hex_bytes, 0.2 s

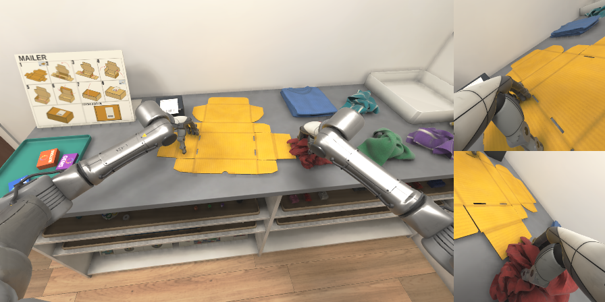R 304 553 551, 18 98 7, -29 -2 96, 21, tips 16 32 134, 25 70 136, 7 69 136, -11 66 132. L -147 571 611, 20 98 -2, -24 3 -97, 92, tips 9 6 133, 25 -102 136, 8 -104 135, -12 -102 131. Base. Head 9 46. Camera 590, 0 72 70, 100 0 0

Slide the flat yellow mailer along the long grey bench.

8008008008008008008AC7F57B37FC7F484E80180784E7FE8008417FD8008008008008008004A38127D9807800800800800800800800800800800800800800800
